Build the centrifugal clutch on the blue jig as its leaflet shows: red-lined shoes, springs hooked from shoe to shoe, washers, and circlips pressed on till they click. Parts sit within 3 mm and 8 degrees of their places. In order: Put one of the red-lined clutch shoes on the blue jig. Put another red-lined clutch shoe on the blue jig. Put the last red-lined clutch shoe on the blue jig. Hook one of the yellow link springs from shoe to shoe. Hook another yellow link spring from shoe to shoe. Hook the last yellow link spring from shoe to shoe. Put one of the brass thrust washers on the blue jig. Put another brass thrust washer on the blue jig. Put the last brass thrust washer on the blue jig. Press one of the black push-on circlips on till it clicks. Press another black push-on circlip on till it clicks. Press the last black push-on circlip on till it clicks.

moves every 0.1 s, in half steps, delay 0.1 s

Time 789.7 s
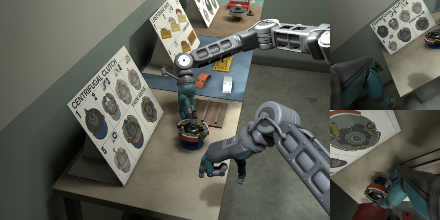C533 R519682521517505402499600505022t515521625i516572626m506543574r490541566e597631593 L533658424500600500597500477056t515502624i515405626m506456574r490460566e593619334

hold
R500500500502500500500
R500502500506500502500
R500504500
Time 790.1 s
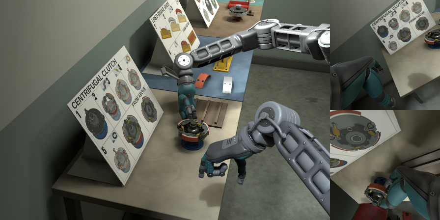C533 R519682521517506402499600506022t515521625i516572626m506543574r490541566e597631593 L533658423500600500597500477056t515502624i515405626m506457574r490460566e593619334

R500506500504500500500i500491498
hold
R498502500i500494498
R500500498i500496499
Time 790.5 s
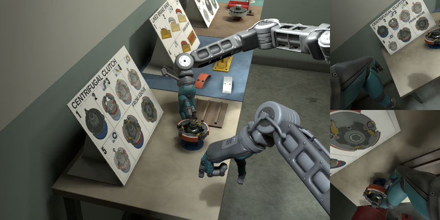C533 R519683521517509402499600509020t515521625i515568625m506543574r490541566e597631593 L533658424500600500597500477056t515502624i515405626m506456574r490460566e593619334

Ri500497499
R500496500i500498500
R500494500i501499500
R500494500i501499500
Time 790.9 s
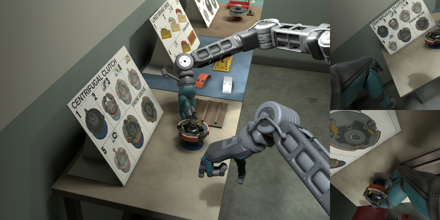C533 R520683521517509402499600509020t515521625i515568624m506543574r490541566e597631593 L533658424500600500597500477056t515502624i515405626m506457574r490460566e593619334

R500494500i501499500
R498494500
R498494500
R498496502i500497499
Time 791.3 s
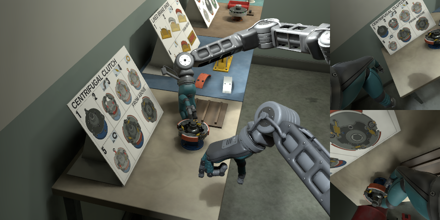C533 R520682521517509402499600509021t515521625i516572625m506543574r490541566e597631593 L533658424500600500597500477056t515502624i515405626m506457574r490460566e593619334

hold
R500498502
R500498504
hold
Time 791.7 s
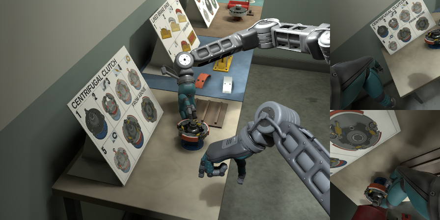C533 R519681521517509402499600509022t515521625i515573625m506543574r490541566e597631593 L533658424500600500597500477056t515502624i515405626m506457574r490460566e593619334

R498498504
Ri500495500
hold
hold
Ri500494499
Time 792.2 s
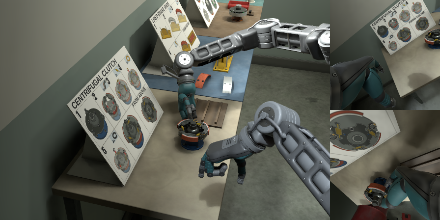C533 R519681521517509402499600509022t515521625i515573626m506543574r490541566e597631593 L533658424500600500597500477056t515502624i515405626m506457574r490460566e593619334

hold
Ri500493499
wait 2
R500502500
R500506500
R500508500i501493499
R498506502
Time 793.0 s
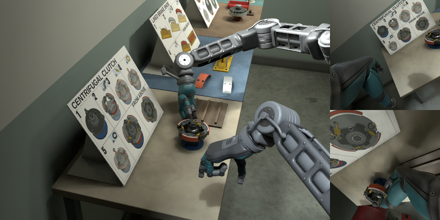C533 R519682521517509402499600509021t515521625i514571625m506543574r490541566e597631593 L533658424500600500597500477056t515502624i515405626m506456574r490460566e593619334

R490504504i501496499
R482502506
R480496505i501499499
R484492506i500503500e486496494
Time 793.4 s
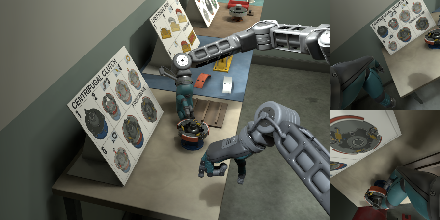C533 R517683522517509402499600509019t515521625i516567625m506543574r490541566e596632592 L533658424500600500597500477056t515502624i515405626m506456574r490460566e593619334

R490490504i499505501e492492498
R496490500
R500492496
R502496494
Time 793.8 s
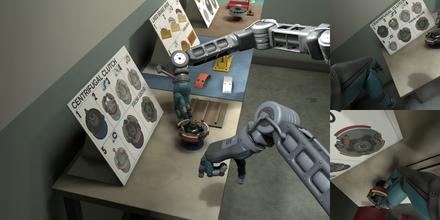C533 R515681522517509402499600509021t515521625i515572625m506543574r490541566e594631591 L533658424500600500597500477056t515502624i515405626m506457574r490460566e593619334

R502498496
R502500496
R502500496
hold
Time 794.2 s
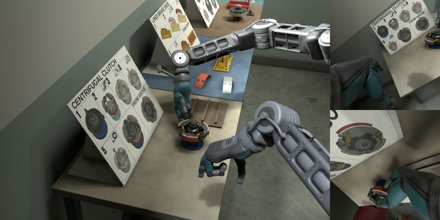C533 R515680522517509402499600509022t515521625i515572625m506543574r490541566e594631591 L533658424500600500597500477056t515502624i515405626m506456574r490460566e593619334

hold
R500504502
R498506506
R500510504
